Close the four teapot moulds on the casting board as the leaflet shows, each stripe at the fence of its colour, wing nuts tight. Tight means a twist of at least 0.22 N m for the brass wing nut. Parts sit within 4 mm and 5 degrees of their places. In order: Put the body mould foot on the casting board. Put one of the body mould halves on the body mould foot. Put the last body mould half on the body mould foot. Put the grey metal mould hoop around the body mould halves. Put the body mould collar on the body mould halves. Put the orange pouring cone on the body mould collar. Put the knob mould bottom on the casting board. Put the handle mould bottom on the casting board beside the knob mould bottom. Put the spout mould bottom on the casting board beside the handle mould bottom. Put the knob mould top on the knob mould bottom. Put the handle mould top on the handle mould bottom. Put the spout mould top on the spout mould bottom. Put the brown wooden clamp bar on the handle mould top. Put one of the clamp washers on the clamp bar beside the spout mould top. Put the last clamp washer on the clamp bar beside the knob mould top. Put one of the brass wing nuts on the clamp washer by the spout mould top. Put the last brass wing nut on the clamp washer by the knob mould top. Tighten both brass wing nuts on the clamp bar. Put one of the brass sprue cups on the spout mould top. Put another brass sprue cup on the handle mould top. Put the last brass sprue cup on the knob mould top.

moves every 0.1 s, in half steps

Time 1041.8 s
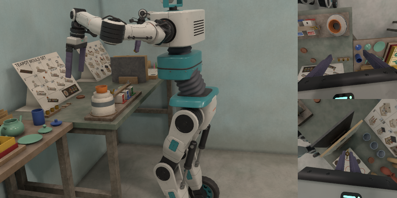C516 R473568794477597489452498588016e561519786 L409564599479598504480500402128e465514537

R489488389499422497500e473492498
R490496391498422499500e467494498
R490500391498424499500e456496496
R490502391498424499500e451500494
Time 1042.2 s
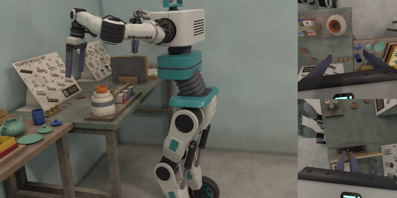C516 R471567770487597478411499546016e554518785 L409564599479598504480500402128e465514537

R491506394499424497500e443502491
R492514397498424499500e442502489
R491526398498426499500
R492532403498428499500
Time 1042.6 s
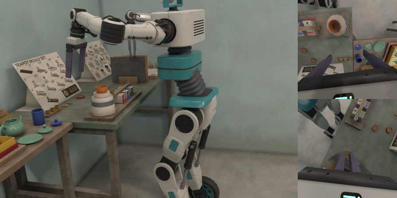C516 R469571747502597475400500491016e541518783 L409564599479598504480500402128e465514537

R492534403500428500500
R491536405500428500500
R491536405500428500500
R491536405498428499500
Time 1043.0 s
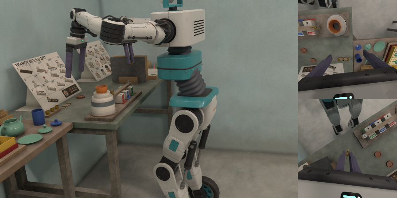C516 R467579726516597480420500440016e525522776 L409564599479598504480500402128e465514537

R490536407498428499500
R489536406500428500500e424512441
R489536406500428500500e425506433
R490536408499430502500
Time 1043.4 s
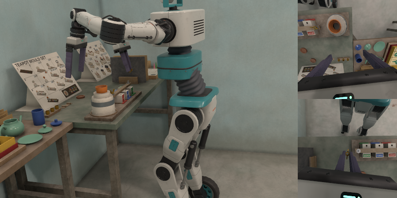C516 R465587706525596491464501407016e507524763 L409565599479598504480500402128e465514537

R489534417499436502500
R490530430500444500500
R493528457500464500500
R496524481499486502500
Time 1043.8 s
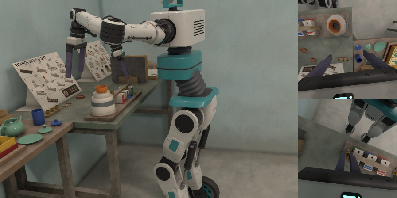C516 R463594693527596500498501400016e496527749 L409564599479598504480500402128e465514537

R500512496
hold
hold
R500500500
hold
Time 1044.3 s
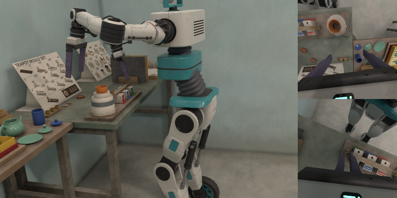C516 R463595693526597500498500400016e496528749 L409564599479598504480500402128e465514537

R498504499498500499500
R498508499
R498514499
R498516499
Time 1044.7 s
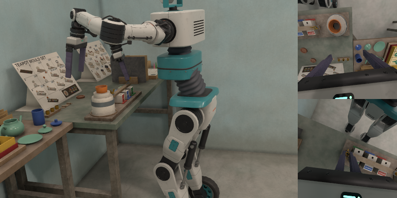C516 R463596693526596499498500400016e496529748 L409564599479598504480500402128e465514537

R500514500
R500510500
R500506500
hold
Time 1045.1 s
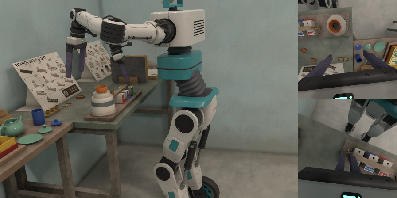C516 R463598693527596499498500400016e496530748 L409564599479598504480500402128e465514537

hold
R500504500500500500511
hold
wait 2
R500500500
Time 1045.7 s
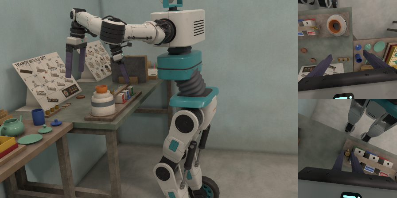C516 R463599693527596499498500400027e496530748 L409564599479598504480500402128e465514537

hold
hold
hold
R500486500 L500490500500498500500
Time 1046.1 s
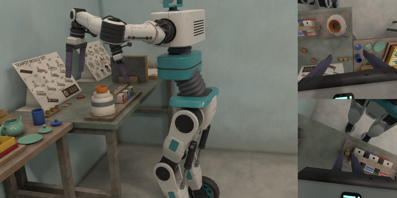C516 R463599693527596499498500400027e496530748 L409564599479598504480500402128e465514537

R500472500499500502523 L501478503500494500460
R500462500499500513500 L505476510501472498460
R502460501500498523500 L507482520499448497460
R501474503501498532500 L508496529500430496460
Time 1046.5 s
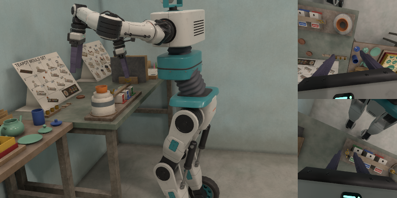C516 R463590693514599499499499400050e498526752 L410560602480598498508500400092e462510540

R499494502502500535500 L511508532501418496460e468454539
R500502500500500523500 L513516533501412496466
L515516534503412497500
R500502500500500500500 L518518532503412497500
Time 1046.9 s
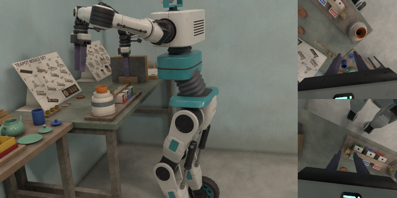C516 R463591693500600499499499400050e502525757 L413563610488599488567500426050e455501549

L518516532505412498500
L520514531505412498500e482480532
L523516530504412500500e485482529
L523516530506412500500e490488522
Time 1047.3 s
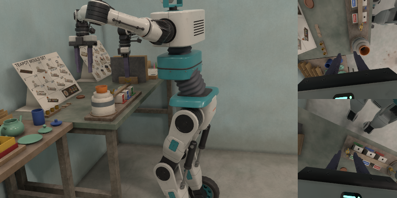C516 R463591693500600500499500400050e502525757 L418567617497599486599500483050e450497557

L524516528506412500500e492492516
L524514528506412502500
L526516527506412502500
L527516525506412502500e496512500
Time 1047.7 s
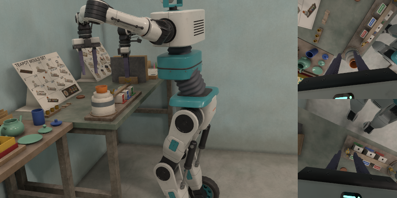C516 R463591693500600500499500400050e502525757 L423570623504599491588501547050e449496559

L528516523504412501500e497514497
L528516523503412503500e500508496
L528516521503412503500e502502494
L531516520503412503500e505498493
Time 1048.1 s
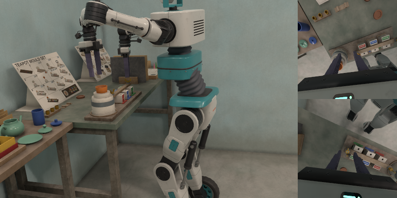C516 R463591693500600500499500400050e502525757 L429574627506600497540501592050e448497559

L531516520502412505500e503506493
L530516516500412504500e499516491
L531518514500412504500e500508494
L534530511500412504500e501500498
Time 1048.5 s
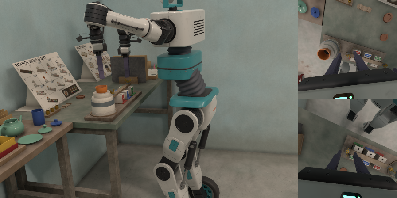C516 R463591693500600500499500400050e502525757 L436578631503600500475500597050e448499558

L538542508499412504500e495510502
L538550508499412504500e488524504
L538552508499416502500e487516512
L530542505499434502500
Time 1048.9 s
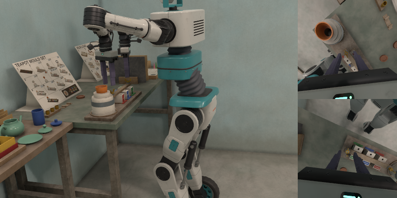C516 R463591693500600500499500400050e502525757 L444588632500600500423500564050e446502559

L521528501499456502500
L510514502500478500500
hold
hold
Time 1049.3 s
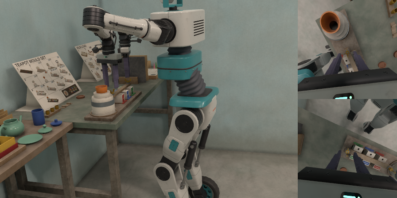C516 R463591693500600500499500400050e502525757 L446591633499600500414500552050e445502561

L500500500500500500500
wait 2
R500508500 L498506499
R499516497 L499516497
R499526497 L499526497e494520504
R498532499 L500532500e491530501
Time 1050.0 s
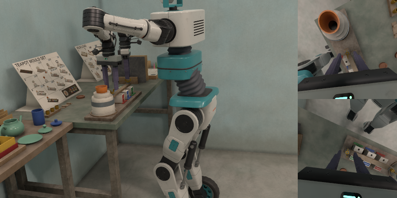C516 R463594693500600500499500400050e502526757 L446594632500600500414500552050e445504561

R500530500502500501500 L500528500501500498500
R502522501 L500520500
R500510500 L500510500
R500504500
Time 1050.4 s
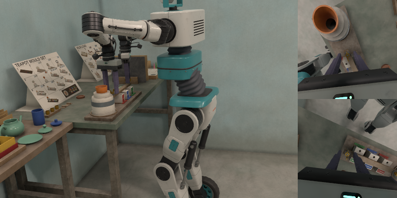C516 R463599693500600501499501400050e502529757 L446599633501600500414500552050e443507561

L500500500
R500500500500500500460 L500500500500500500460
R500500500500500500460 L500500500500500500460
R500500500500500500460 L500500500500500500460
hold
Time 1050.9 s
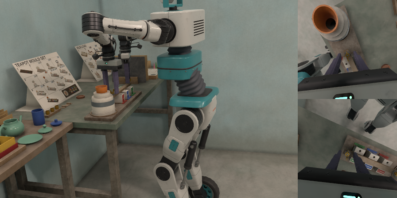C516 R463599693500600501499501400044e502529757 L446599633500600500414500552047e443507561

R500500500500500500460 L500500500500500500460
R500500500500500500478 L500500500500500500475
hold
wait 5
R500500500500524500500 L500500500500526500500
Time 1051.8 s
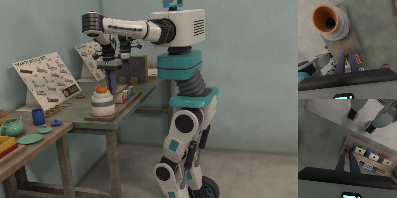C516 R463599693500600501499501400016e502529757 L446599633500600500414500552016e443507561

R500502500500548500500 L500502500500554500500
R500502500500572500500 L500502500500582500500
R500502500500590500500 L500502500500602500500e499498502
R500502500500598500500 L500502500500610500500
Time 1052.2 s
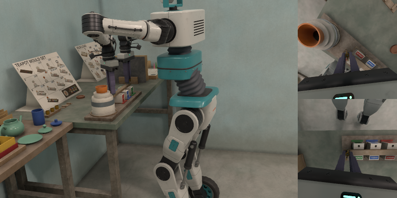C516 R463599693500600501450501413016e502530756 L446599633500600500456500590016e443508561

R500502500499598502500 L500502500500612500500
R500502500499598502500 L500502500500612500500e499498502
R500502500500600500500 L500502500500612500500
R500502500498600499500 L500502500500612500500
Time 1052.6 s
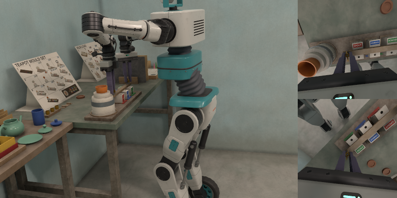C516 R463599693500600501405500470016e502531756 L446599633500600500538500592016e443507562

R500502500500598500500 L500502500500612500500e501498498
R500502500500598500500 L500502500501614498500
R500502500500598500500 L500502500501614498500e501498498
R500502500500600500500 L500502500500612500500
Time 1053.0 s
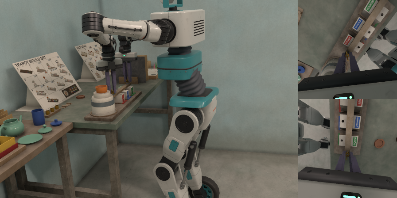C516 R463599693500600500409500542016e502533756 L446599633500600500595500532016e443507562

R500502500499600502500 L500502500500612500500
R500502500499598502500 L500502500500612500500e500498500
R500502500500598500500 L500502500500612500500
R500502500500600500500 L500502500501612498500
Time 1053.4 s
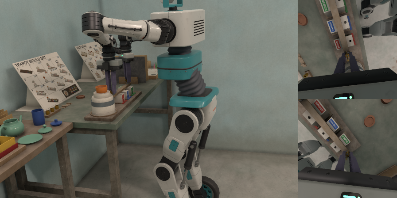C516 R463599693500600500462500593016e503536756 L446599633500600500587500451016e443507562

R500502500500600500500 L500502500501612498500e501498498
R500502500500598500500 L500502500500612500500
R500502500500598500500 L500502500500612500500
R500502500500600500500 L500502500500612500500e500500500
